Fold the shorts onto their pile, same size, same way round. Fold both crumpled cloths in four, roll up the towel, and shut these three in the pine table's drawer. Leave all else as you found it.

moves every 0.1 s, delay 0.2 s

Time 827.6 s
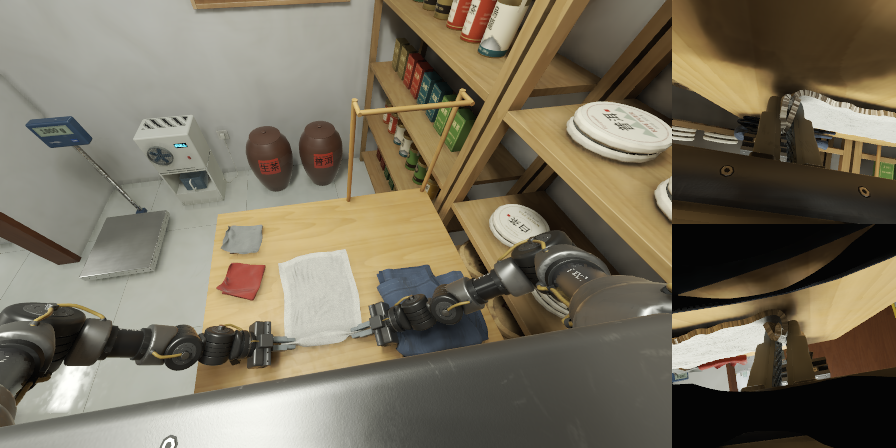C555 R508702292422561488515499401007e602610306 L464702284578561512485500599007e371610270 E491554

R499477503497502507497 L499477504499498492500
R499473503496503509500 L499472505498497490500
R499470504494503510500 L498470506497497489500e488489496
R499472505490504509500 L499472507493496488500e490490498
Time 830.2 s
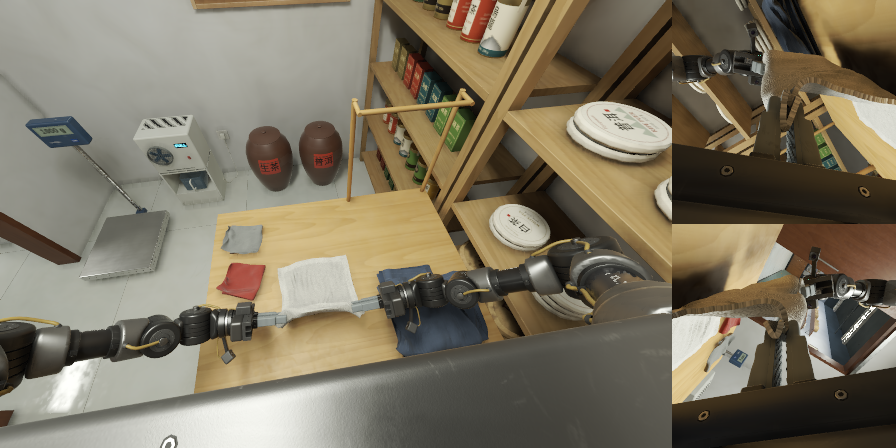C555 R506670302403519485497427432006e614605301 L462670296597518514477574564007e361605261 E491554

R499490511480503499500 L498491510481497495500
R499490511479503499500 L498490511480497494500
R499491511479503499500 L498490510480497494500
R499491510479502499500 L498491510480498495500
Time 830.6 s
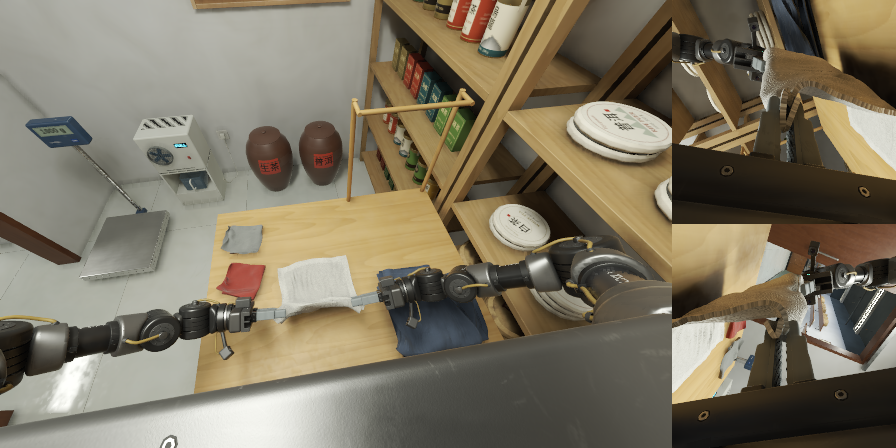C555 R506667306403516484494413450006e614605301 L462667299598516514480587545007e361604261 E491554

R500492510479502499500 L498491511480498495500
R500491511478503500500 L498491511480497495500e501498503
R499492510478503499500 L498491510480497494497
R499492510479503499500 L498492509480497494500
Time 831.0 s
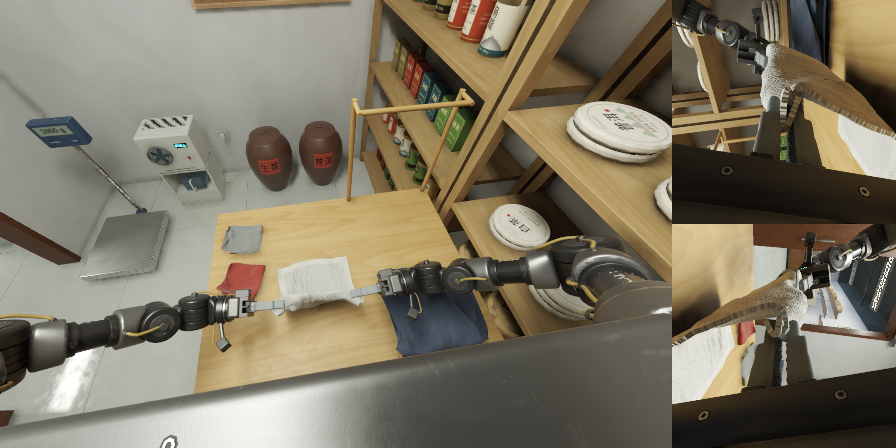C555 R505664310402513483492403475006e614605301 L461664303598513513485597520007e361604262 E491554

R499493510479503499500 L498493509480498494500
R499494509479503499500 L498493509479497495500
R499494509479503500500 L498494509480497495500
R499495509479502500500 L498495508479497495500
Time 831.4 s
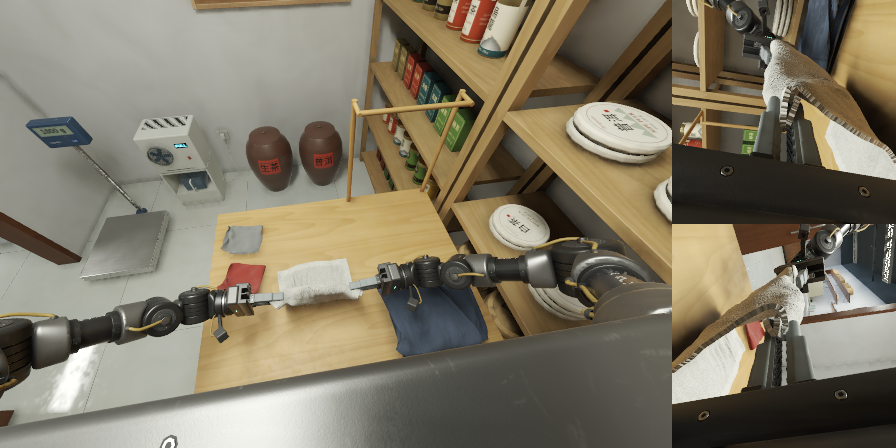C555 R505661313402509483490400500006e614606301 L461662306599509513491600498007e362605262 E491554

R500495508479502499500 L498496508479498494500
R500496508479502498500 L498496508479498495500
R500497508479502498500 L498497508480498495500
R499498507478501498500 L498497507480499496500
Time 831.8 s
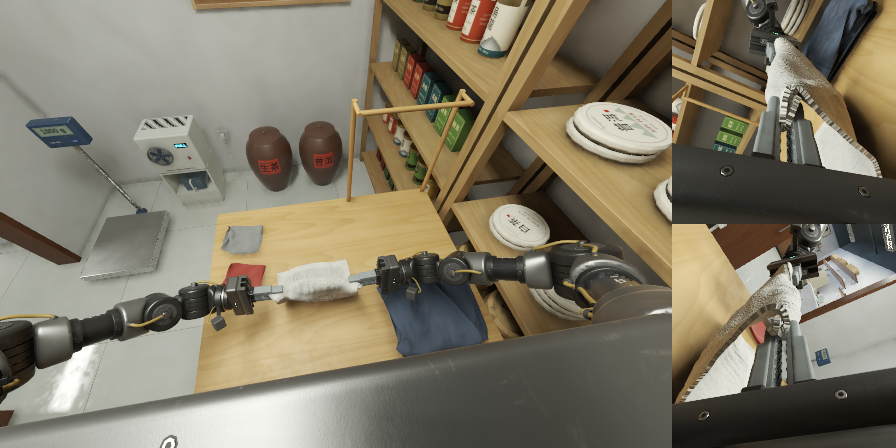C555 R504659316401506484490404527006e613607300 L460659309599506515499596471007e362606261 E491554

R499497507479501498500 L498497507479499496500
R499497507479500498500 L498497507479500496500
R500497507479500498500e498500503 L499498506479499496500
R500498507479500497500 L499497506479499496500
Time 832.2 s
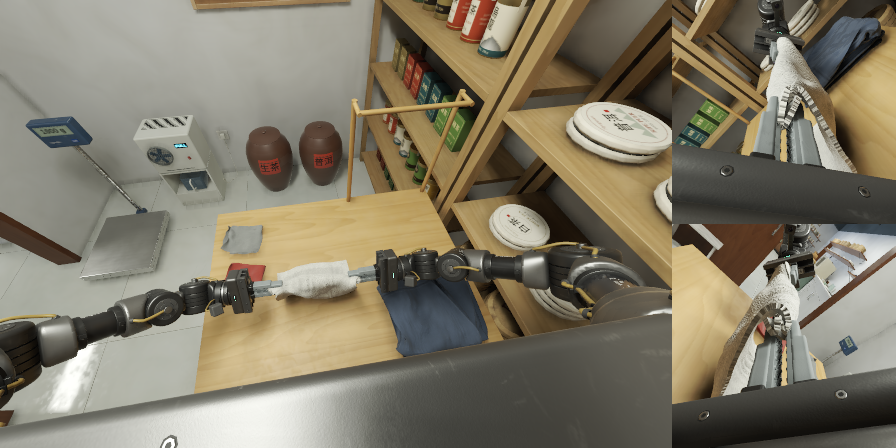C555 R504658319401504485488415552006e612608299 L460658312599504515504585447007e363607261 E491554

R500498506479501497500 L499498506479499496500
R500497506479501498500 L498497506479500496500
R500497506478501498500 L498498506479500496500
R500498506479500498500 L498498506479499496500
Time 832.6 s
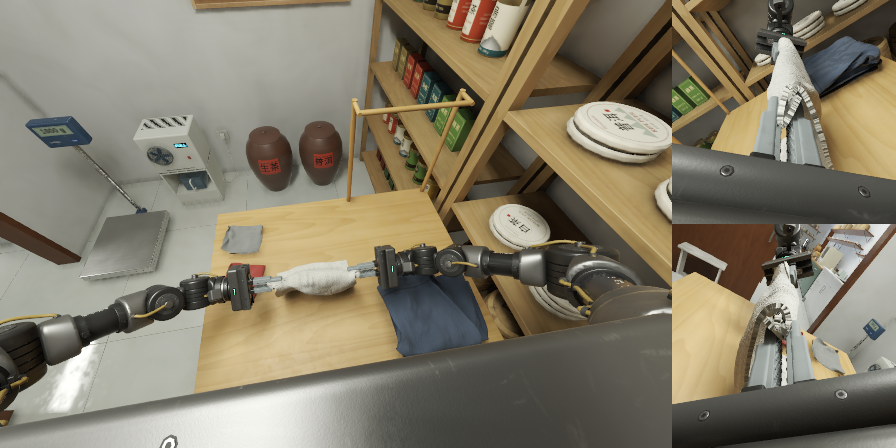C555 R503657322401503484486436575006e611609299 L459657315599503515510565424007e364609261 E491554

R499499506478500497500 L499499506479499496500
R499499505479501497500 L499499505479499496500
R500498505479501497500 L499498505479500496500
R500499505479501498500 L499499504479500496500
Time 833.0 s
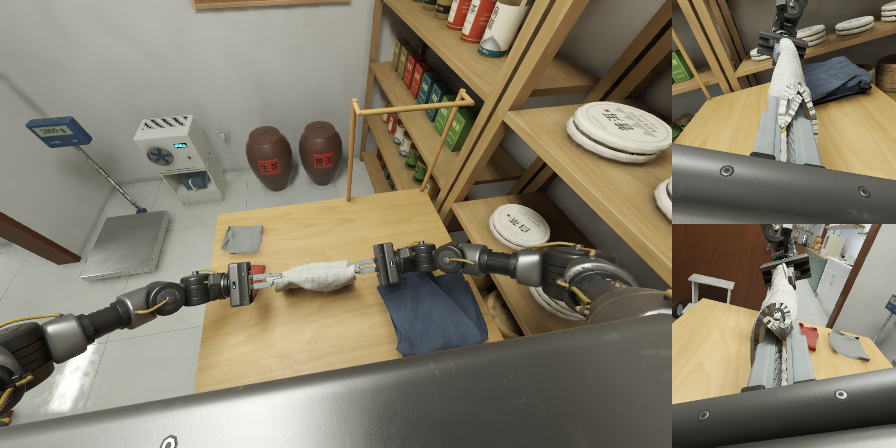C555 R503657324401501484485456588006e610610299 L459656317599501515513544411007e365610260 E491554

R500498505479500498500 L499499505479500496500
R500500504481500498500 L499500504481499497500
R500499503484500498500 L499499504484499498500
R500500502488500499500 L499499502489500498500
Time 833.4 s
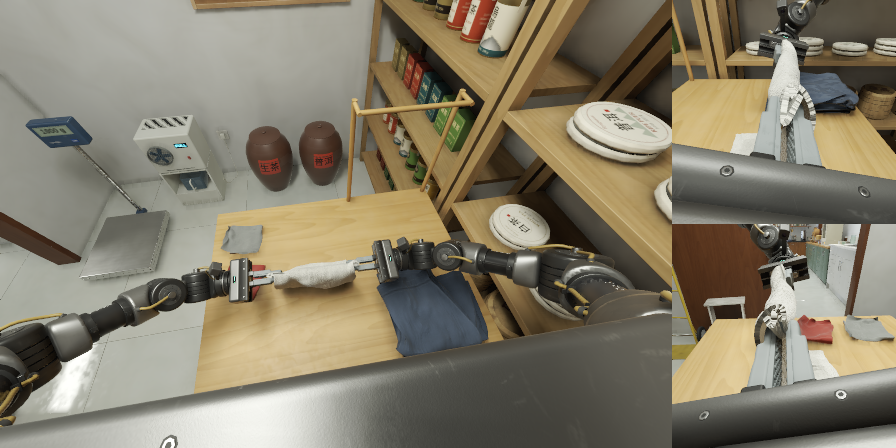C555 R503656326401500485485482597006e610612298 L459656319599500515515518403007e366611261 E491554

R500499502492501499500 L499499501492500498500
hold
hold
hold
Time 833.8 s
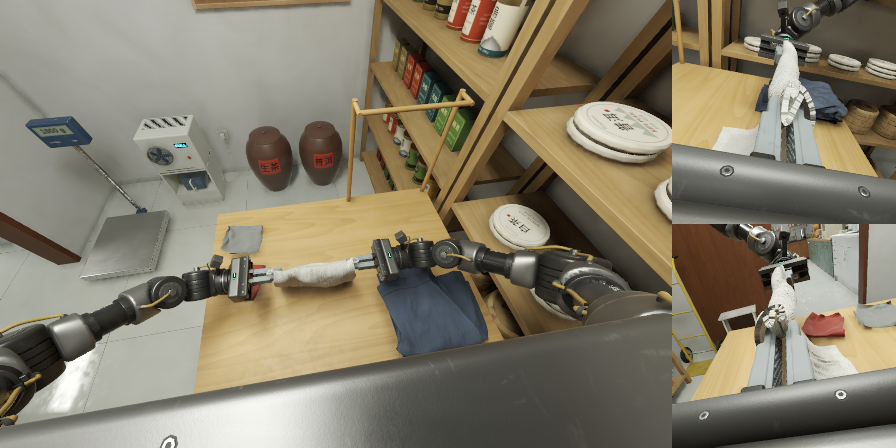C555 R503656327401500485485499599006e609612298 L459656320599500515515502401007e367612260 E491554

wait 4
R500500500497500500500 L499500501497500500500
R499500501494500499500 L498500502494500500500
R497500503490500498500 L497500504490500499500
R496500505487500498500 L495500504487500498500e499497503
R495500506484500498500 L495500505483500498500
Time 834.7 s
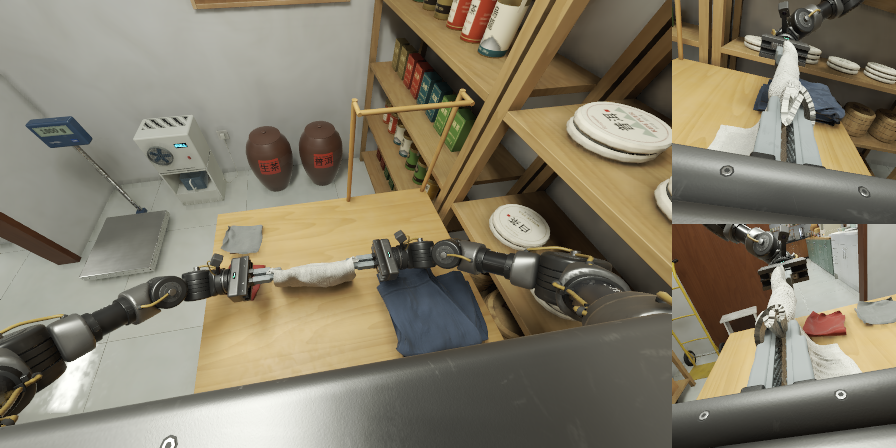C555 R503656327401500485485503599006e609613298 L458656320599500516515498401007e367612260 E491554

R495500506481500497500 L494500506481500498500
R495500506479500496500 L494500507479500497500
R495500505479500496500 L494500506479500497500
R494500505479500496500 L494500504478500497500
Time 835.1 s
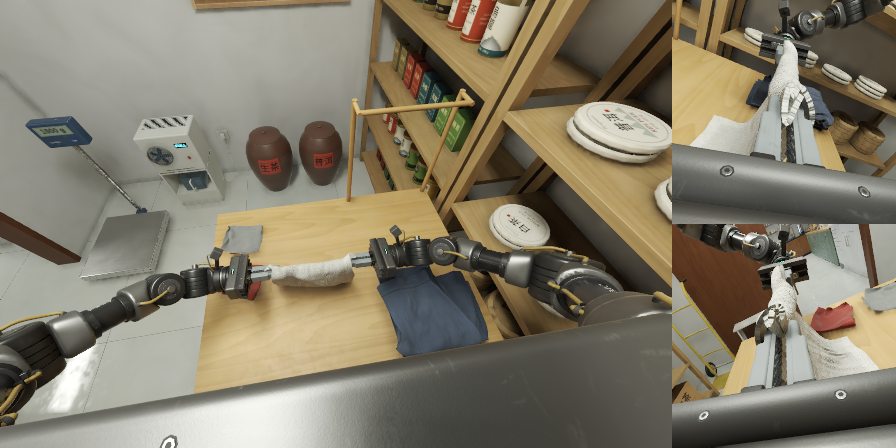C555 R501656329401500485486522597006e607614298 L457656322599500516515478404007e367611261 E491554

R495500504479500496500 L494500504478500498500
R495500504478500496500 L494501503478500498500
R495500503479500497500 L495500503479500497500
R495501503479500497500 L496500502479500497500
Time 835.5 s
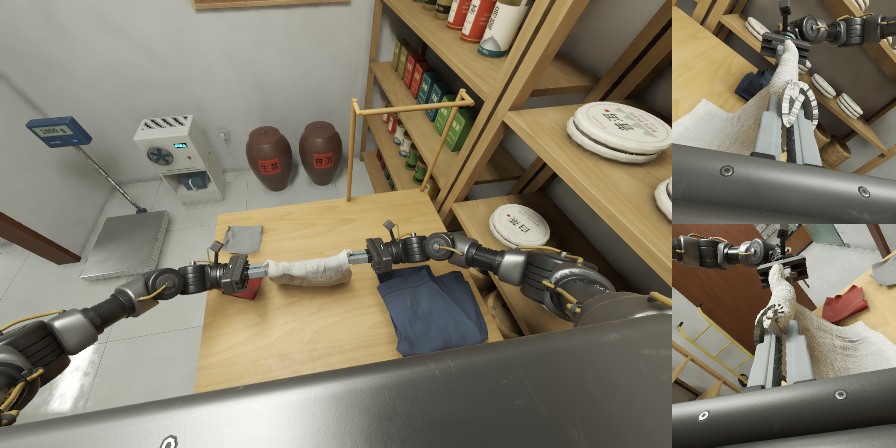C555 R499656331401501485487548587006e604615299 L454656324599501516514452414007e368612261 E491554

R496501502479500496500 L496500502479500497500
R496500501478500496500 L496501501478500498500
R496500500479500496500e497501501 L496501500479500497500
R497501499479500496500 L496501499479500498500
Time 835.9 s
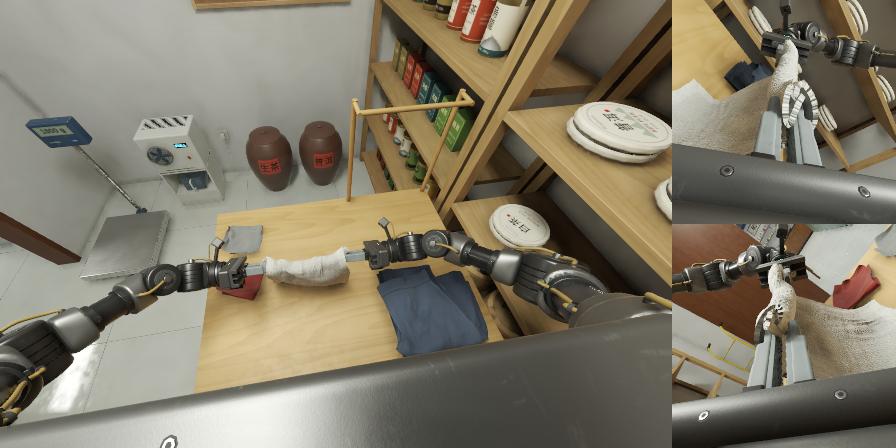C555 R497656332401501485490570570006e602617299 L453656325599502515512430430007e368612262 E491554

R497501499479501496500 L496501499479499498500
R497502498479501496500 L496502499478499498500
R497503498479501496500 L496504498478499498500
R497505497479501496500 L496505497479499498500
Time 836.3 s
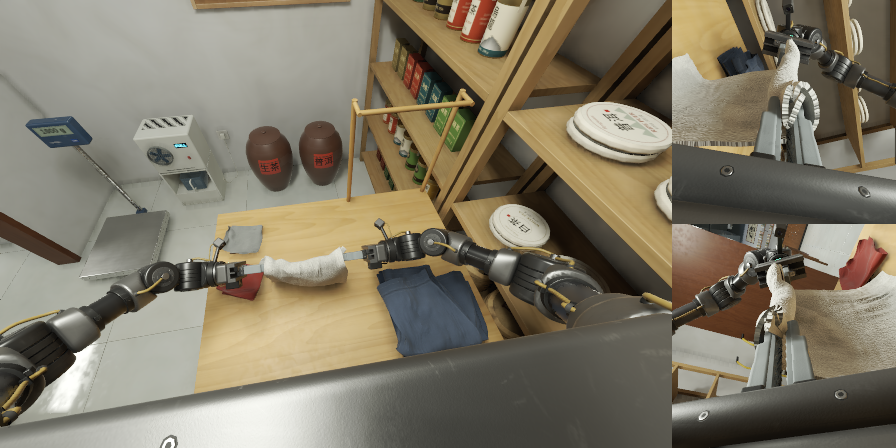C555 R495657332401502485495589545006e600618298 L451657325599503515510411455007e369613260 E491554

R497506497479501495500 L496506497479499498500
R497507496479501495500 L497507496479499498500
R498507496479500495500 L497507496479499498500
R498508495479501496500 L498507495479499498500
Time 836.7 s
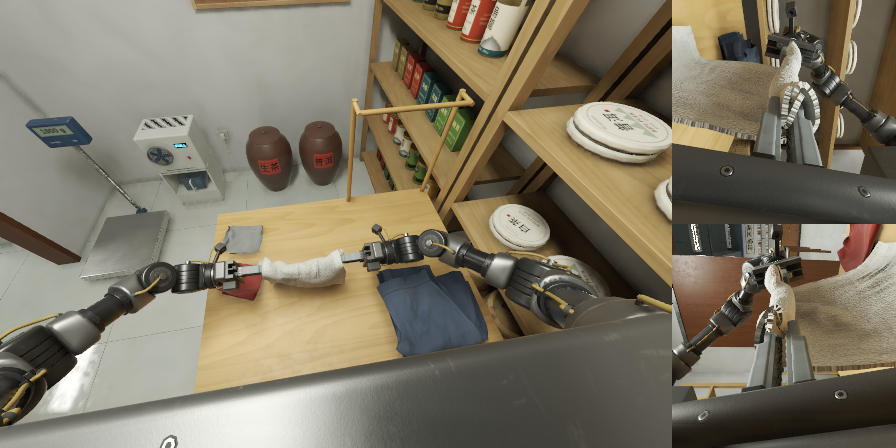C555 R494659331401504485501598520006e599620297 L450659324599504516507402481007e369615259 E491554

R498508496479501496500 L498508495478499498500
R499508495479501496500 L499508495478499498500
R500508495479501495500 L499509494479499498500
R501510493479501494500 L500510494479499499500
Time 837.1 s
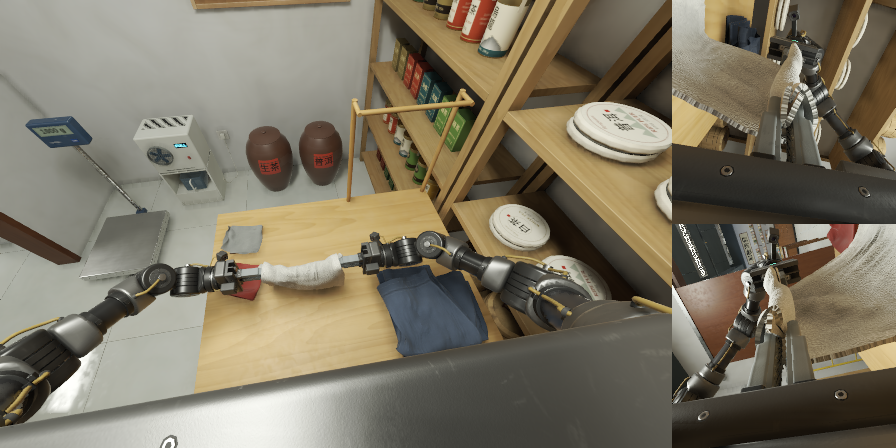C555 R493661329401505485506600496006e597622295 L449661323599506516505400505007e370616258 E491554

R501512492480502493500 L500511493479498501500
R501514490481502493500 L501513489479498502500
R502515487481503492500 L502516486479497502500
R503518483480503492500 L502518483479497502500e499505487
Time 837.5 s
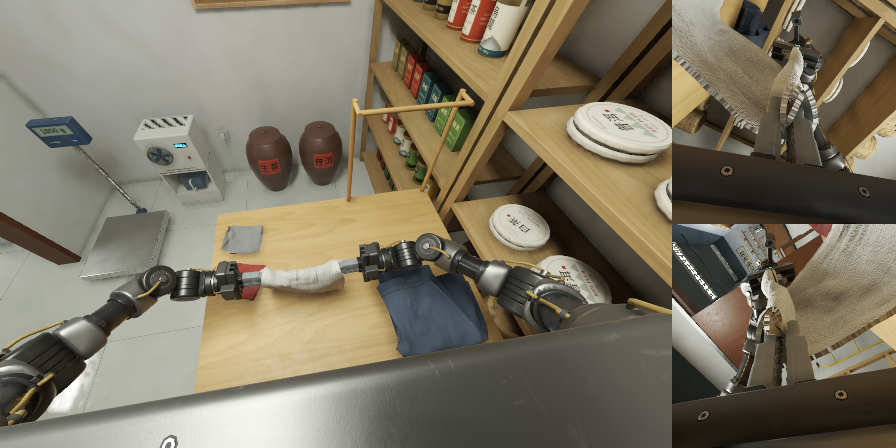C555 R493665327402509485514593467006e596625292 L449665320598510515504407536007e371618256 E491554

R503519481480503492500e505505487 L503519481479497502500e499505487
R503521479480503492500e504505487 L503520479479497502500
R503520479481503491500 L503520479479497502500
R504520479481503491500 L503520479479497502500
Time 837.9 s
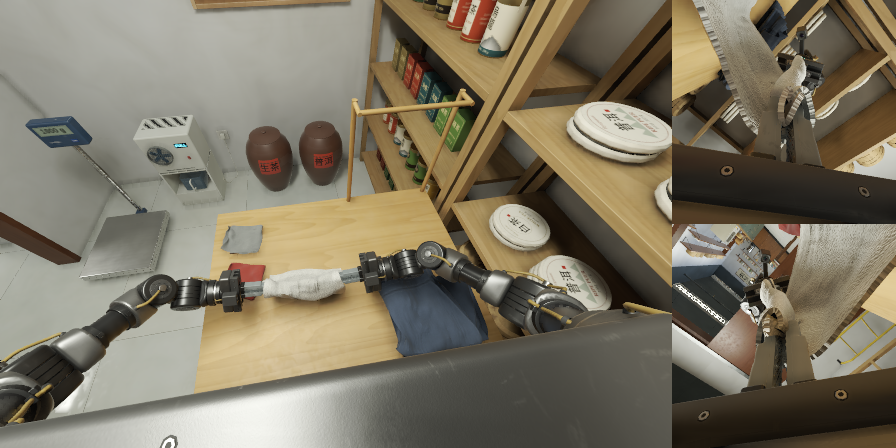C555 R494671321402515486520582447006e597627288 L450671315597516516504418557007e371620253 E491554

R504519479482503491500 L503520479480497503500
R503519478484504491500 L503519478482496504500
R503518478487504491500 L503518478485496505500
R504518477489504491500 L503518477486496505500
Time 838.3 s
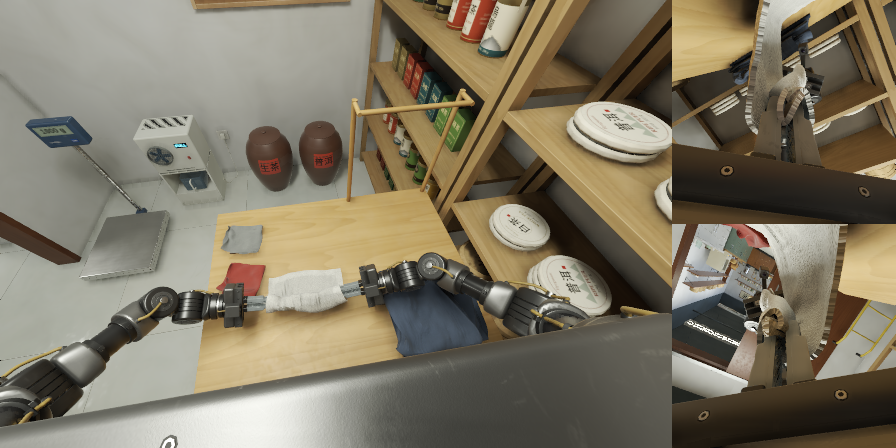C555 R495679313404522485526564428006e598629283 L451679307596522515503436577007e372622247 E491554

R504518477489504491500 L503519476487496505500
R504519476489504491500 L503519476487496505500
R504519477489504491500 L503519476487496506500
R504519477490503491500 L503519477487496506500
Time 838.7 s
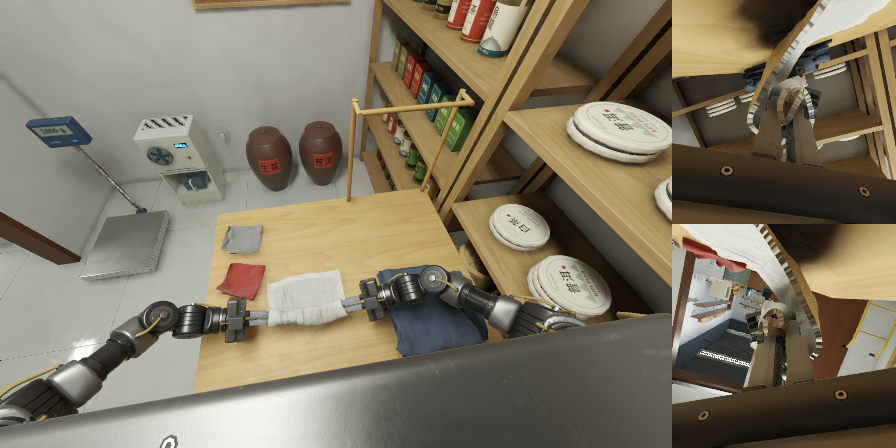C555 R497686305406531486529549417006e599631276 L452686298594531515502452587007e373624240 E491554

R503520478491503492500 L503519478489497506500
R503518480493503493500 L503518480491497505500
R502516484495503494500 L503515484493498504500
R502511489496502495500 L502512488495498503500
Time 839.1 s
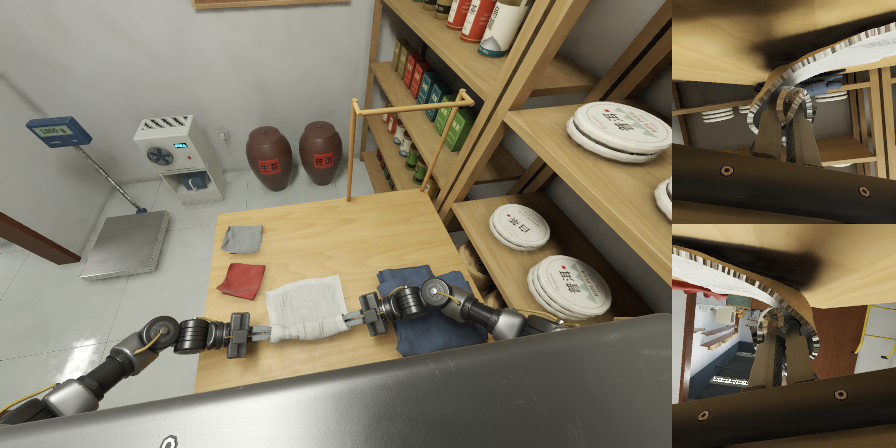C555 R498694295410540485529533410006e600633269 L453694289590541513501467595007e374626233 E491554

R501508492497501496500 L501508493497499503500
R501504496 L500504496
L500501499
hold
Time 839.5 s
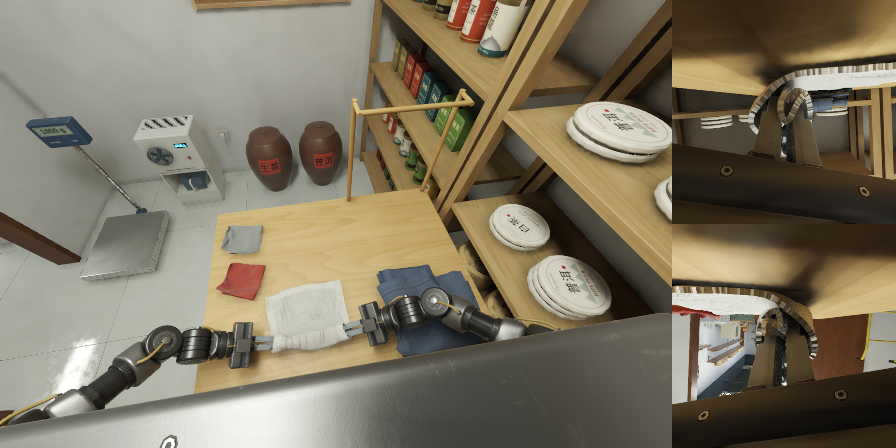C555 R499698292412545486529527408006e600634267 L454698285588545513500473596007e375627231 E491554

hold
R500500500500500500510 L500500500500500500509
hold
hold
hold
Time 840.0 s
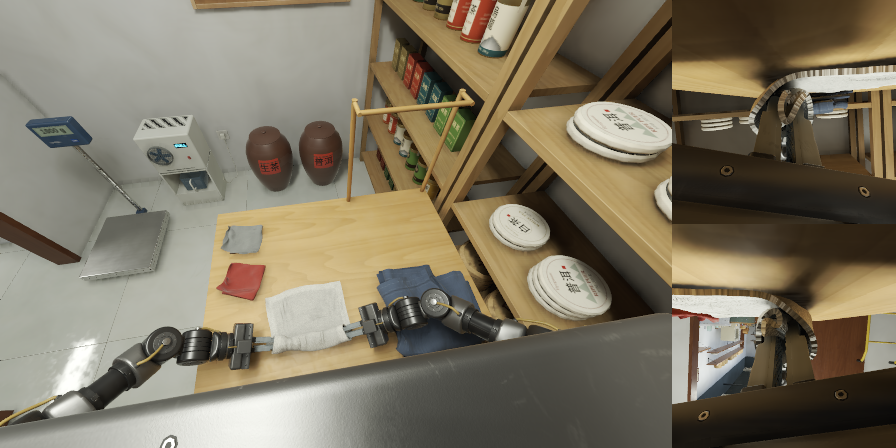C555 R499699291412545486529527408006e600634266 L454698284588546513500472596008e375627230 E491554

hold
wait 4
R501499500 L499499500
R503498500 L497499500
R505498501 L495498499
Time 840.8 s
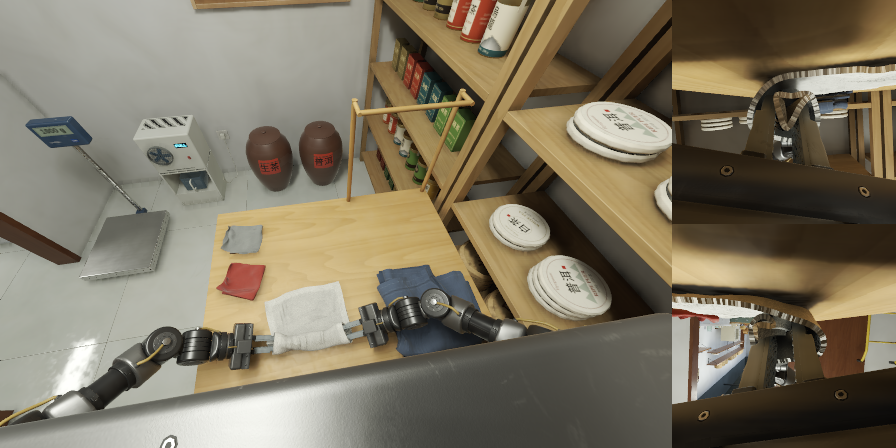C555 R499699291412545486529527408016e600634266 L454698284588546513500473596016e375627230 E491554

R506497501 L494497499
R508497501 L493496499
R509496501 L492496499
R509496501 L492496498
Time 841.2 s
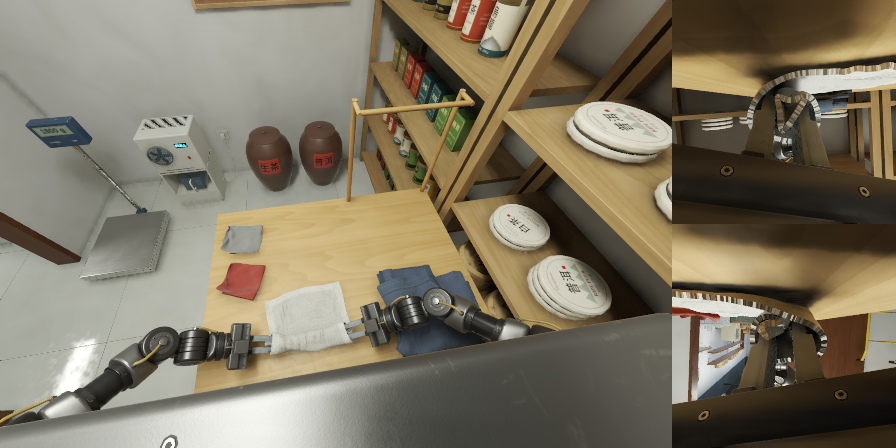C555 R500698291412545486529527408016e601633266 L452698284588546513500473596016e374626230 E491554

R508495501 L492495498
R508495501 L492495499
R508496502 L491495499
R508496502 L492496499
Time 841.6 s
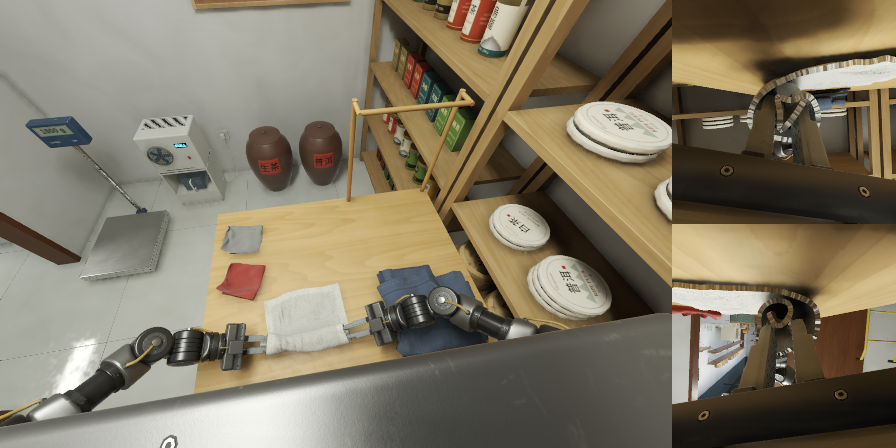C555 R504696292412546486529527408016e604631266 L449696283588546513500473596016e371624229 E491554

R507496501 L492496498
R507496501 L493497499
R506497501 L495497499
R504498501 L497498499
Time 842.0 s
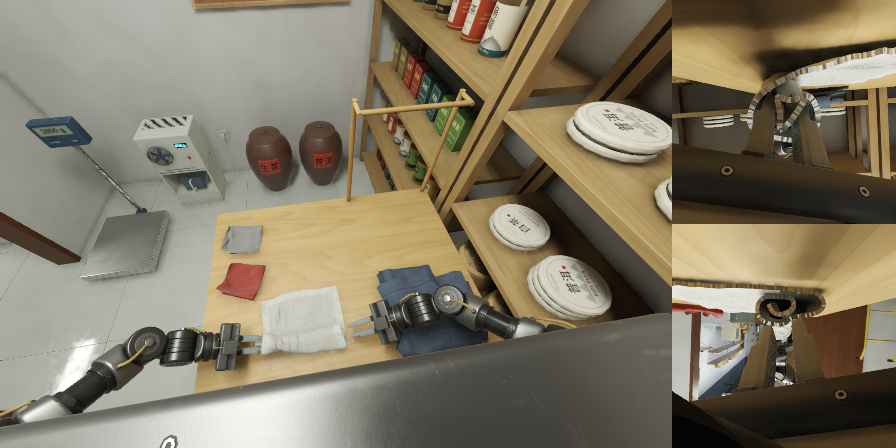C555 R507694292412545486529527408016e606630266 L446694283588546513500473596016e369622228 E491554

R502499500
hold
hold
L499500500
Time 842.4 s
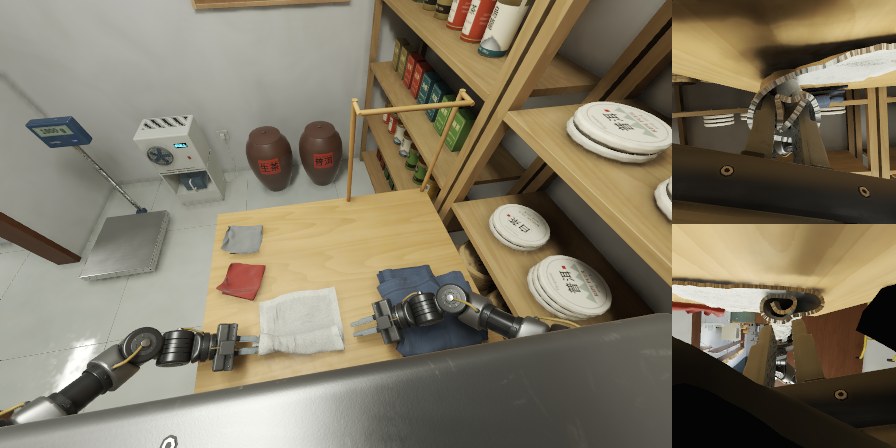C555 R508694292412545486529527408016e608629266 L445694283588546513500473596016e368622228 E491554

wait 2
R500499500502499500500
R499498500505497499500
R499496500508495499500
R499495500511493498503
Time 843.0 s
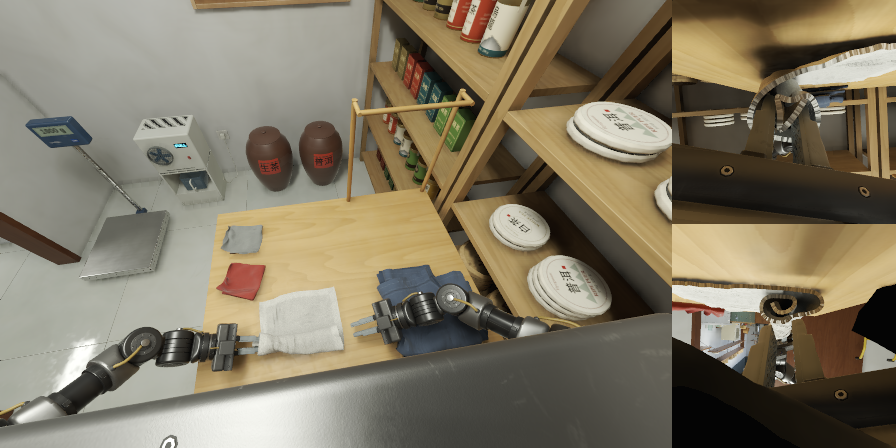C555 R508694292412546486529527408016e608629266 L445694283588546513500473596016e368622228 E491554

R499495500514491497500
R499494500517490497500
R499493500518489497500e506493510
R499493501518489497504
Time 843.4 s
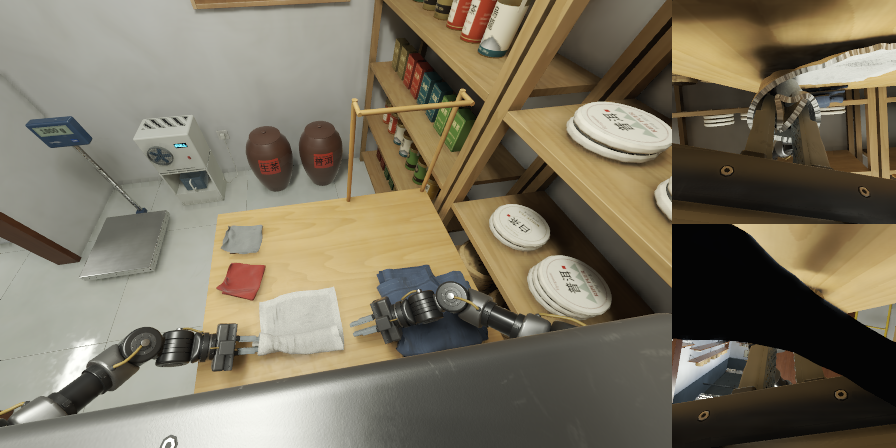C555 R508692292415550485537538416016e609628267 L445694283588546513500473596016e368622228 E491554

R498493501518488497500
R499495500518489496500
R499495501518489496500
R499495501518489497500
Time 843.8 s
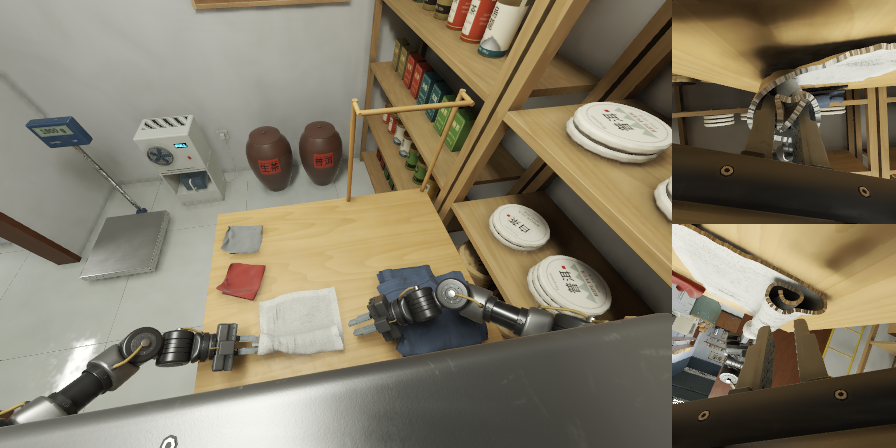C555 R507690293419557485550555433020e611626271 L445694283588546513500473596016e368622228 E491554

R499495501518488498503
R499496500517487499500
R499496500517486499500
R499496500516485499500
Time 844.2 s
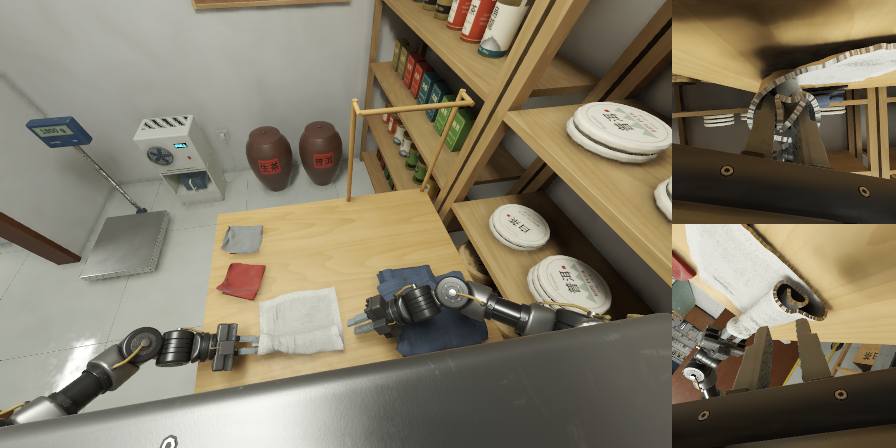C555 R507688293423563488561566456023e612625273 L445694283588546513500473596016e368622228 E491554

R499496499515485500500
R499495500515485500500
R499496500516485500500
R499496500516485500503
